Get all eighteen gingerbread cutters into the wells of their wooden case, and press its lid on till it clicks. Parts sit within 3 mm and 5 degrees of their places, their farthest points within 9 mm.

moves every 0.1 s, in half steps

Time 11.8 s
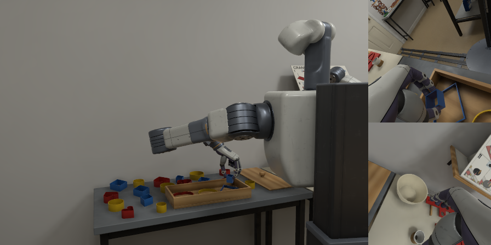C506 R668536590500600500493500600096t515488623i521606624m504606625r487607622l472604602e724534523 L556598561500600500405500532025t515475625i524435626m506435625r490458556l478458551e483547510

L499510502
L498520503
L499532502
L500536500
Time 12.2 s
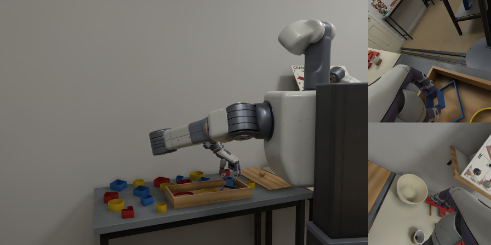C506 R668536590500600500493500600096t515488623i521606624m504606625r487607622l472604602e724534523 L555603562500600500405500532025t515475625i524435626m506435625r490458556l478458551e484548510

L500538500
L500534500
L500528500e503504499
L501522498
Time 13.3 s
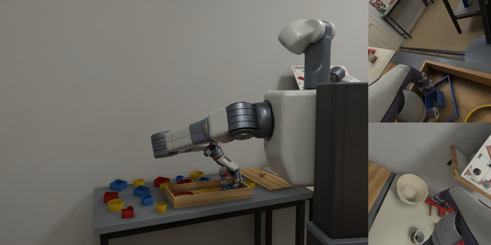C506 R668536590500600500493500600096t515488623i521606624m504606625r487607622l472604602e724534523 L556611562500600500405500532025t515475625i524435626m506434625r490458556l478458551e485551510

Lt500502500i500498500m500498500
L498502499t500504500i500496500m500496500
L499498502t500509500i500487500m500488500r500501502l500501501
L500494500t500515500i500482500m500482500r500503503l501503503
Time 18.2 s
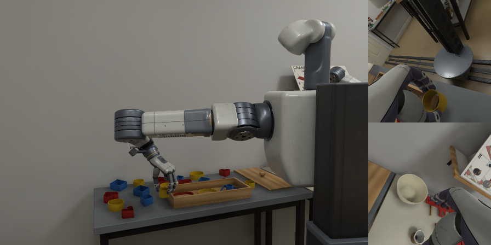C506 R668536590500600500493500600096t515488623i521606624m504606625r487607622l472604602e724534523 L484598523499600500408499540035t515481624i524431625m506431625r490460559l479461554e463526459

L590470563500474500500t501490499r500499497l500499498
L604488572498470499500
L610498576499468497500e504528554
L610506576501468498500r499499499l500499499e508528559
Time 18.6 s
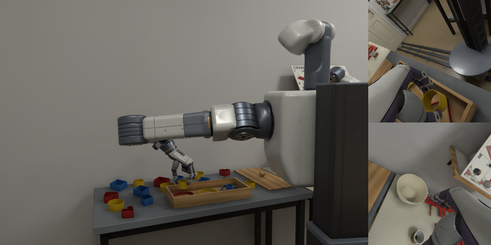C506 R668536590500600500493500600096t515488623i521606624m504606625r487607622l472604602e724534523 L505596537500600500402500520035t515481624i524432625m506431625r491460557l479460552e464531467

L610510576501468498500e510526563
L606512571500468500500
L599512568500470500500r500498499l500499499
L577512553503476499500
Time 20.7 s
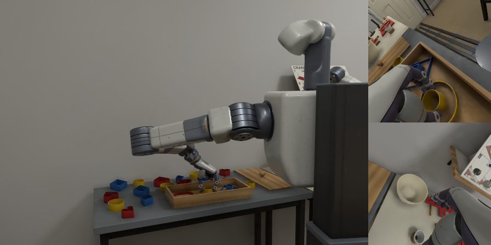C506 R668536590500600500493500600096t515488623i521606624m504606625r487607622l472604602e724534524 L530611554500600500400500495035t515481624i524432625m506431625r490457556l478458551e470543487

hold
hold
Lt501495499i500502499m500502499
Lt501500500i500501500m500501500
Lt500502500i500498500m500498500
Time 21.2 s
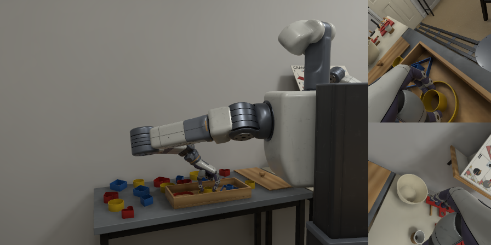C506 R668536590500600500493500600096t515488623i521606624m504606625r487607622l472604602e724534524 L530611554500600500400500495037t516483624i524431625m506431625r490457556l478458551e470543486

Lt500504500i500496500m500496500
L500498500t499509500i500487500m500487500r500501502l500501501
L500496500i500487500m500487500r500503503l501503503
L500486500t500504500i500491500m500491500r500502506l500501504
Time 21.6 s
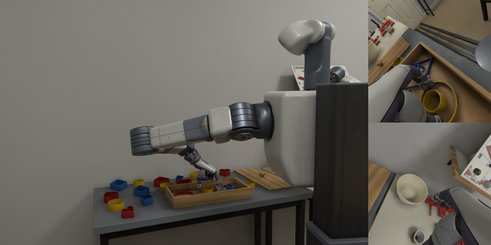C506 R668536590500600500493500600096t515488623i521606624m504606625r487607622l472604602e724534524 L530611554500600500400500495058t515491625i524418625m506418625r490459558l478460553e470543486

L500474500r500501504l500501503
L499456502500498500500t500499500l500499504
L494448508500496500500t500499500r500500502l501501504
L481450531500484500500r500500502l501501504
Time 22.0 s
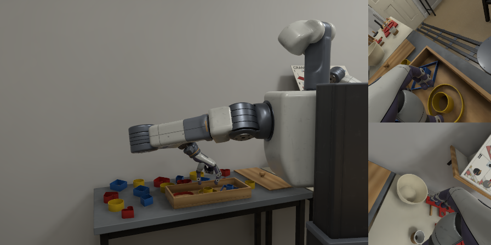C506 R668536590500600500493500600096t515488623i521606624m504606625r487607622l472604602e724534524 L529602555500600501400500493058t515490624i524417625m506417625r490460563l479461558e469541486

L467464555498472499500r500500502
L447480587500456500500r500500502
L432494609500444500500r500500502e512500532
L425504619500438500500r500500502e516500540
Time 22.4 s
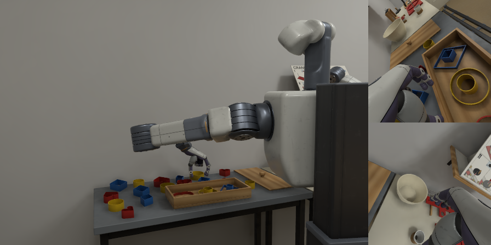C506 R668536590500600500493500600096t515488623i521606624m504606625r487607622l472604602e724534524 L518598573500600500408500461058t515490624i524417625m506417625r490460565l479461560e470540489

L424508620500438500500
L427514620502438501500
L427520620502438501500
L432522613502440501500
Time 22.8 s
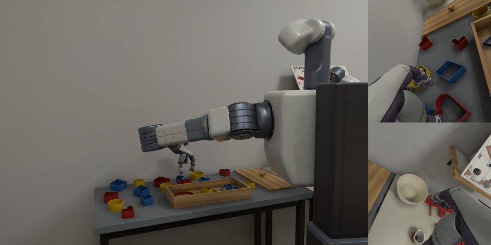C506 R668536590500600500493500600096t515488623i521606624m504606625r487607622l472604602e724534523 L503601597501600499432500427058t515490624i524417625m506417625r490460566l479461560e475542500

L438522600502448501500
L456518571502462501500
L474514541501478503500
L490506515
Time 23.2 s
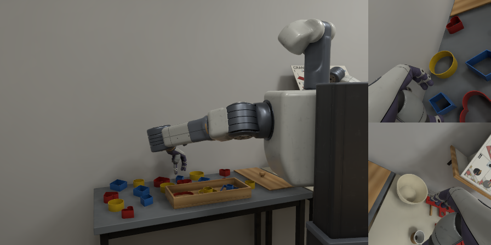C506 R668536590500600500493500600096t515488623i521606624m504606625r487607622l472604602e724534523 L495605609500600499451499413058t515490624i524417625m506417625r490460566l479461560e482544509

hold
L500500500502500501500
hold
hold
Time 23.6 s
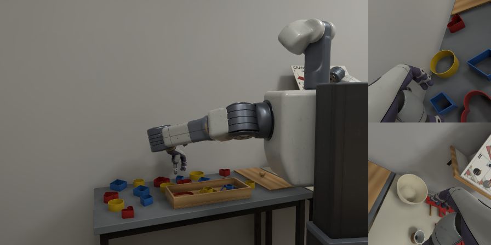C506 R668536590500600500493500600096t515488623i521606624m504606625r487607622l472604602e724534523 L495605610500600500451500413058t515490624i524417625m506417625r490460566l479461560e482544510

L500514500t500495500i500505500m500505500e501498503
L502526501
L502536501t500495500i500505500m500505500
L502540501t500496500i500505500m500505500
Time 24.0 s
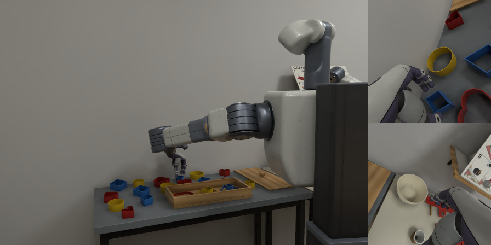C506 R668536590500600500493500600096t515488623i521606624m504606625r487607622l472604602e724534523 L495610610500600500451500413048t515485625i524422625m506422625r490460566l479461560e483545510

L500532500t500496500i500505500m500505500
L500522500t500496500i500505500m500505500
L500510500t500496500i500505500m500505500
Lt500496500i500505500m500505500
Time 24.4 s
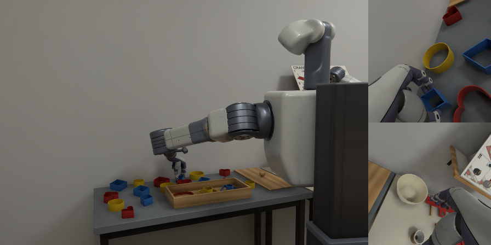C506 R668536590500600500493500600096t515488623i521606624m504606625r487607622l472604602e724534523 L495614610500600500451500413037t515480625i524429625m506428625r490460566l479461560e484548511

L500502500t500496500i500505500m500505500
Lt499500500i500503500m500502500
Lt500495499m500502499r500500499
Lt501490498i499503499m500503498r500500497l500500498
Ll501500497
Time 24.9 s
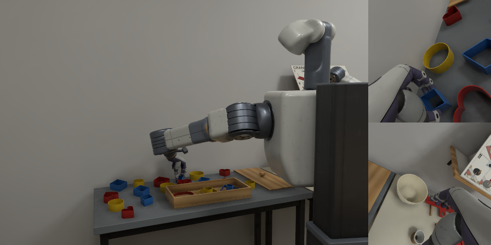C506 R668536590500600500493500600096t515488623i521606624m504606625r487607622l472604602e724534523 L496614610500600500451500413034t515479624i524431625m507430625r490460564l479461558e484548511

Lt501490498i499505499m500505499r500500497
L500498500r500500497l501499497
L500488500r500500497
L500472500r500500497l500500498
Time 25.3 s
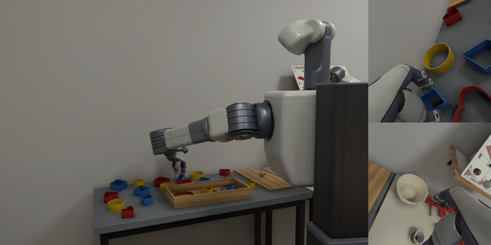C506 R668536590500600500493500600096t515488623i521606624m504606625r487607622l472604602e724534523 L496613610500600500451500413033t515479624i524431626m507431625r490460561l479460555e484548511

L501448498r500500497l500500498
L506430495
L526426479r500499498l500499498
L551436462500502500500
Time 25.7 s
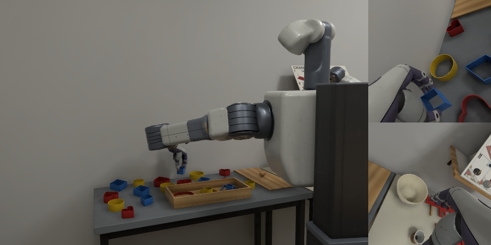C506 R668536590500600500493500600096t515488623i521606624m504606625r487607622l472604602e724534523 L499600607500600500451500413033t515479624i524431626m507431625r491460558l479460553e480543508

L576458439500504500500e463470452
L596478425500504500500r499499499l500499499e467476453
L604494416498506499500e474484457
L607498419e481490465
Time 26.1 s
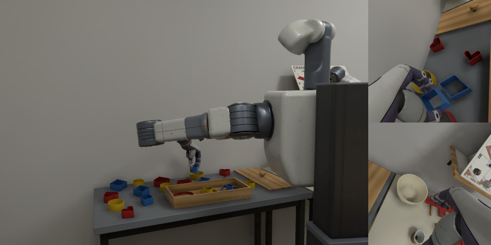C506 R668536590500600500493500600096t515488623i521606624m504606625r487607622l472604602e724534523 L517596592499600500448500415033t515479624i524431626m507431625r490459557l478459552e473538498

L606502417498506499500r500499499l500499499
L608504417
L607510416498506499500
L607512416
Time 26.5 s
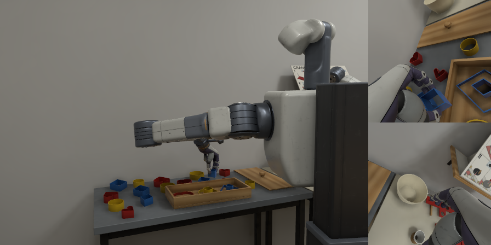C506 R668536590500600500493500600096t515488623i521606624m504606625r487607622l472604602e724534523 L539597576499600500445500416033t515479624i524431626m507431625r490458556l478458551e471538494

L598512422498506499500
L588510432
L561510454
L535506473
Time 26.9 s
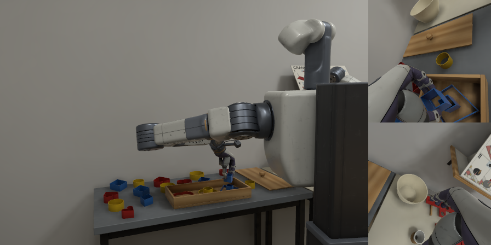C506 R668536590500600500493500600096t515488623i521606624m504606625r487607622l472604602e724534523 L554599564499600500444500417033t515479624i524431626m507431625r490458556l478458551e473541496

L512504489
hold
L500500500501502498500
hold
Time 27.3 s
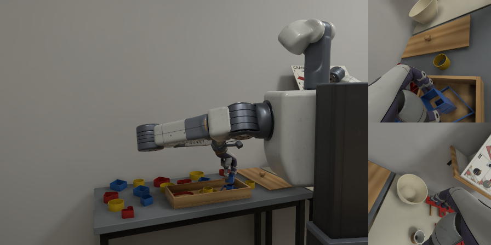C506 R668536590500600500493500600096t515488623i521606624m504606625r487607622l472604602e724534523 L555599563500600500443500418033t515479624i524431626m507431625r490458556l478458551e473542496

hold
hold
L499510502
L499520502499502502500
L500532500
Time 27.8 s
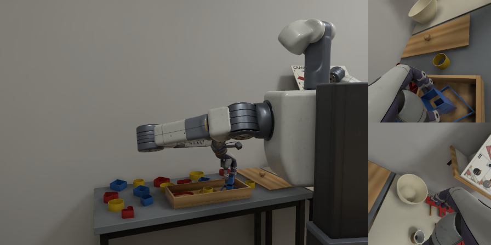C506 R668536590500600500493500600096t515488623i521606624m504606625r487607622l472604602e724534523 L555601563500600500443500418033t515479624i524431626m507431625r490458556l478458551e473542496

L500536500
L500538500e502508501
L500532500
L500526500
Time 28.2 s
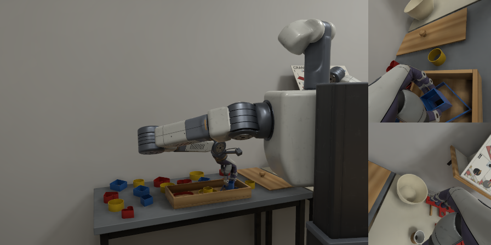C506 R668536590500600500493500600096t515488623i521606624m504606625r487607622l472604602e724534523 L555608563499600500442500418033t515479624i524431626m507431625r490458556l478458551e474544497

L501522498
L500514500
L500508500
hold
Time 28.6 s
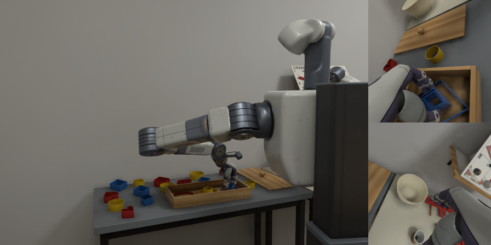C506 R668536590500600500493500600096t515488623i521606624m504606625r487607622l472604602e724534523 L555611563499600500442500418033t515479624i524431626m507431625r490458556l478458551e475546497

hold
hold
L500502500t500495499i500502499m500502499
Lt500499500i500501500m500501500
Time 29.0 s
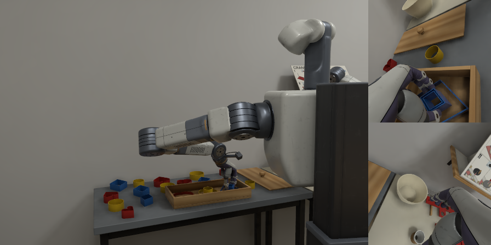C506 R668536590500600500493500600096t515488623i521606624m504606625r487607622l472604602e724534523 L555611563499600500442500418034t515480624i524431625m507431625r490458556l478458551e475546497

Lt500502500i500498500m500498500
L500500500t500504500i500495500m500495500
Lt500510500i500487500m500487500r500501502l500501501
L500496500t500516500i500482500m500482500r500503503l501503503
L500486500t500511500r500501506l500501504
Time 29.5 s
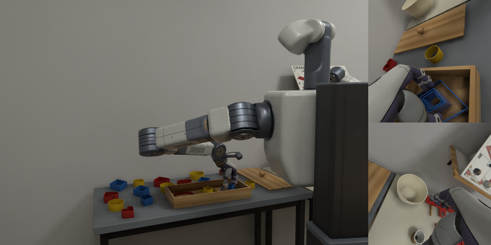C506 R668536590500600500493500600096t515488623i521606624m504606625r487607622l472604602e724534523 L555611563499600500442499418057t515490624i524418626m507418626r490459558l478459552e475546497

L500472500i500493500m500493500r500500504l500501503
L502458501i500499500r500500503l500499504
L505448506r500500502l501501504
L525456520500504500500r500500502l501501504
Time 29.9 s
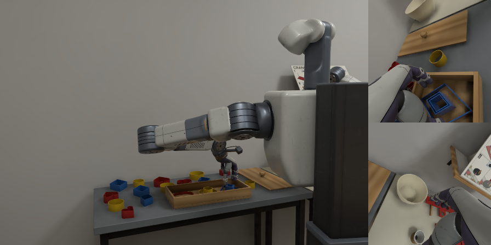C506 R668536590500600500493500600096t515488623i521606624m504606625r487607622l472604602e724534523 L555604563499600500442500418069t515495624i524411626m507411626r490460563l478460557e474543497

L553472536500506500500r500500502
L579496555500510500500r500500502e552516580
L594512568500510500500r500500502e572520593
L598520570500510500500e580520592
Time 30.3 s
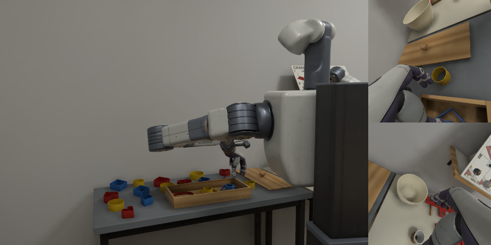C506 R668536590500600500493500600096t515488623i521606624m504606625r487607622l472604602e724534523 L569601573499600500438499422069t515495624i524411626m507411626r490460565l479461560e483545511

L590520563500510500500
L564518542
L535512524501504498500
L513506509
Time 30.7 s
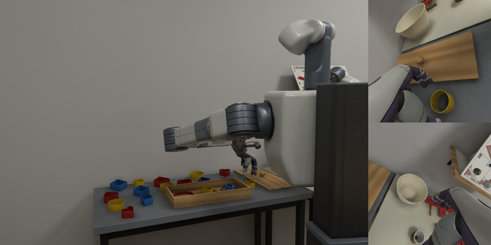C506 R668536590500600500493500600096t515488623i521606624m504606625r487607622l472604602e724534523 L583605582499600499434499425069t515495624i524411626m507411626r490460566l479461560e495548522

L503502502
hold
hold
hold
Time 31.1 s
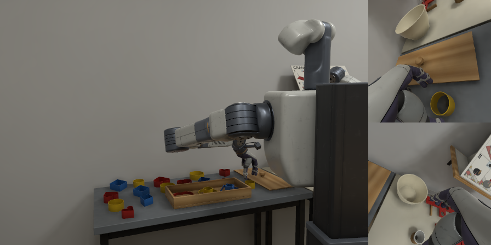C506 R668536590500600500493500600096t515488623i521606624m504606625r487607622l472604602e724534523 L583605583500600500433500425069t515495624i524411626m507411626r490460566l479461560e496549523

L499512502t500494500i500504500m500505500
L499526502
L500538500i500504500m500505500
L500538500t500495500i500504500m500505500
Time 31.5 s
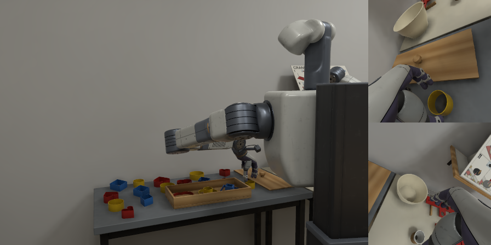C506 R668536590500600500493500600096t515488623i521606624m504606625r487607622l472604602e724534523 L583609583500600500434500425059t515490624i524415626m507416626r490460566l479461560e496551522

L500530500i500504500m500505500
L500520500t500496500i500505500m500505500
L500512500t500496500i500505500m500506500
Lt500496500i500505500m500506500
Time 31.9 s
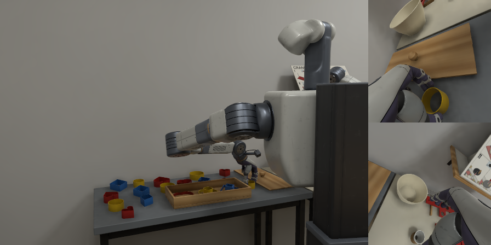C506 R668536590500600500493500600096t515488623i521606624m504606625r487607622l472604602e724534523 L583614583500600500434500425049t515485624i524421626m507422626r490460566l479461560e497553522

Lt500496500i500505500m500506500
L500502500t500501500i500506500m500500499
Li500506500
Lt500497500i500501500m500503500
